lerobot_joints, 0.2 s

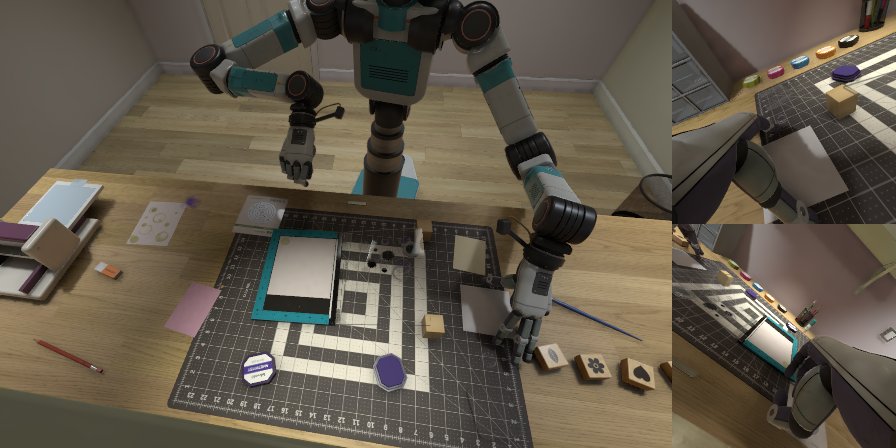R joints 73 53 -76 139 27 -80 72, 484 -99 833, 22 5 -97, 95 20 23, 6, tips 17 30 104, 18 66 105, 7 36 86, -9 31 78, -19 32 71. L joints 39 40 -6 87 45 -76 25, 639 376 773, 4 -31 -95, -96 -26 4, 93, tips 17 15 121, 23 -113 115, 4 -149 98, -17 -142 92, -26 -54 107. Torso joints 265. Camera 970 178 1403, -55 -23 -80, -34 94 -3
{"right_j1.pos": 73.1, "right_j2.pos": 53.5, "right_j3.pos": -75.9, "right_j4.pos": 139.1, "right_j5.pos": 27.3, "right_j6.pos": -79.6, "right_j7.pos": 72.4, "right_grip.pos": 6, "right_thumb_x.pos": 17.2, "right_thumb_y.pos": 29.9, "right_thumb_z.pos": 103.9, "right_index_x.pos": 18.0, "right_index_y.pos": 65.6, "right_index_z.pos": 104.8, "right_middle_x.pos": 6.7, "right_middle_y.pos": 36.0, "right_middle_z.pos": 86.2, "right_ring_x.pos": -8.6, "right_ring_y.pos": 31.4, "right_ring_z.pos": 77.8, "right_little_x.pos": -18.6, "right_little_y.pos": 31.8, "right_little_z.pos": 70.6, "left_j1.pos": 39.4, "left_j2.pos": 40.1, "left_j3.pos": -5.9, "left_j4.pos": 86.6, "left_j5.pos": 45.0, "left_j6.pos": -76.0, "left_j7.pos": 24.5, "left_grip.pos": 100, "left_thumb_x.pos": 16.5, "left_thumb_y.pos": 14.5, "left_thumb_z.pos": 120.7, "left_index_x.pos": 22.8, "left_index_y.pos": -113.2, "left_index_z.pos": 114.9, "left_middle_x.pos": 4.4, "left_middle_y.pos": -148.9, "left_middle_z.pos": 98.3, "left_ring_x.pos": -17.5, "left_ring_y.pos": -141.9, "left_ring_z.pos": 92.4, "left_little_x.pos": -26.1, "left_little_y.pos": -53.7, "left_little_z.pos": 106.8, "t1.pos": 265.0}

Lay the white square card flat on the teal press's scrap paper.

{"right_j1.pos": 73.1, "right_j2.pos": 53.5, "right_j3.pos": -75.9, "right_j4.pos": 139.1, "right_j5.pos": 27.3, "right_j6.pos": -79.6, "right_j7.pos": 72.4, "right_grip.pos": 7, "right_thumb_x.pos": 17.3, "right_thumb_y.pos": 29.3, "right_thumb_z.pos": 104.1, "right_index_x.pos": 17.8, "right_index_y.pos": 65.5, "right_index_z.pos": 104.3, "right_middle_x.pos": 6.6, "right_middle_y.pos": 36.0, "right_middle_z.pos": 86.3, "right_ring_x.pos": -8.6, "right_ring_y.pos": 31.1, "right_ring_z.pos": 77.1, "right_little_x.pos": -18.2, "right_little_y.pos": 32.1, "right_little_z.pos": 71.5, "left_j1.pos": 39.3, "left_j2.pos": 40.0, "left_j3.pos": -5.9, "left_j4.pos": 86.5, "left_j5.pos": 44.9, "left_j6.pos": -75.8, "left_j7.pos": 24.4, "left_grip.pos": 100, "left_thumb_x.pos": 16.5, "left_thumb_y.pos": 14.2, "left_thumb_z.pos": 121.1, "left_index_x.pos": 22.7, "left_index_y.pos": -113.1, "left_index_z.pos": 115.1, "left_middle_x.pos": 4.4, "left_middle_y.pos": -148.6, "left_middle_z.pos": 98.9, "left_ring_x.pos": -17.4, "left_ring_y.pos": -141.7, "left_ring_z.pos": 91.9, "left_little_x.pos": -26.2, "left_little_y.pos": -54.0, "left_little_z.pos": 107.2, "t1.pos": 265.0}
